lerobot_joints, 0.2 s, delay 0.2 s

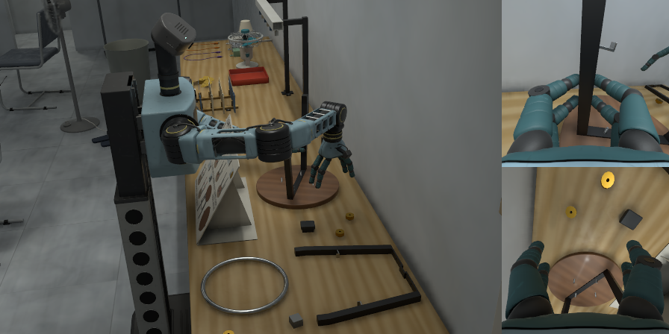R joints 98 31 -100 81 -82 85 29, 538 -139 145, 0 0 -100, -94 -35 0, 112, tips 19 -66 131, 19 66 131, -19 66 131, -19 -66 131. L joints -9 55 -27 120 -81 -17 -134, 509 180 119, 90 -43 0, -42 -88 23, 12, tips 18 16 130, 19 -13 130, -19 -15 130, -19 13 130. Torso joints 650. Base. Camera 118 -1718 1025, 9 89 -46, 99 -13 -5
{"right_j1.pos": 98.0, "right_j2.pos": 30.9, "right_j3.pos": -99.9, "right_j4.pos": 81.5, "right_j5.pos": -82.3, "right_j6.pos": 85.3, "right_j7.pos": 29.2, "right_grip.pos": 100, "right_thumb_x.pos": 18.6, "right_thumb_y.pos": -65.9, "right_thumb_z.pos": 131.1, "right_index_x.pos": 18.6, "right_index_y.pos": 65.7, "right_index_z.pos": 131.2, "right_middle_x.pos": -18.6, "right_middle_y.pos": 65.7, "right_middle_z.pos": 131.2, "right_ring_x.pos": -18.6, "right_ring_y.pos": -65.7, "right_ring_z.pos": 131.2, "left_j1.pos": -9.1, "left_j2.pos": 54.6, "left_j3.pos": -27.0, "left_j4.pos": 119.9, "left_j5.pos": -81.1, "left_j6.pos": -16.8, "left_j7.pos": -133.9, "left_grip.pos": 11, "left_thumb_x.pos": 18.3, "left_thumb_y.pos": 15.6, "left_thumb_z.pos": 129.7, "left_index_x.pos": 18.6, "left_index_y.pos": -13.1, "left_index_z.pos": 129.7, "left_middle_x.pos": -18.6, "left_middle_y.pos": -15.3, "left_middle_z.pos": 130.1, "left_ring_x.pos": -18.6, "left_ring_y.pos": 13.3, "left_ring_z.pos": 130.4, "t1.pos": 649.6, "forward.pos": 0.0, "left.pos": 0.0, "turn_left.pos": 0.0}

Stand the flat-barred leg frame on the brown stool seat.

{"right_j1.pos": 98.0, "right_j2.pos": 30.9, "right_j3.pos": -99.9, "right_j4.pos": 81.4, "right_j5.pos": -82.3, "right_j6.pos": 85.3, "right_j7.pos": 29.2, "right_grip.pos": 100, "right_thumb_x.pos": 18.6, "right_thumb_y.pos": -65.8, "right_thumb_z.pos": 131.2, "right_index_x.pos": 18.6, "right_index_y.pos": 65.7, "right_index_z.pos": 131.2, "right_middle_x.pos": -18.6, "right_middle_y.pos": 65.7, "right_middle_z.pos": 131.2, "right_ring_x.pos": -18.6, "right_ring_y.pos": -65.7, "right_ring_z.pos": 131.2, "left_j1.pos": -9.0, "left_j2.pos": 54.6, "left_j3.pos": -27.0, "left_j4.pos": 120.0, "left_j5.pos": -80.7, "left_j6.pos": -16.8, "left_j7.pos": -133.9, "left_grip.pos": 25, "left_thumb_x.pos": 18.3, "left_thumb_y.pos": 25.3, "left_thumb_z.pos": 130.2, "left_index_x.pos": 18.6, "left_index_y.pos": -24.4, "left_index_z.pos": 130.2, "left_middle_x.pos": -18.6, "left_middle_y.pos": -25.2, "left_middle_z.pos": 130.4, "left_ring_x.pos": -18.6, "left_ring_y.pos": 24.5, "left_ring_z.pos": 130.7, "t1.pos": 649.6, "forward.pos": 0.1, "left.pos": 0.0, "turn_left.pos": 0.0}
